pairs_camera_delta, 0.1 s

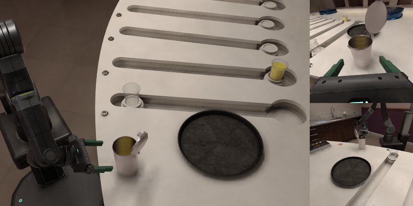R -182 189 1210, 82 8 56, 38 65 -66, 110. Camera 1114, 0 -71 -70

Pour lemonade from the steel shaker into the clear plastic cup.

position x=+0 y=-1 z=+0
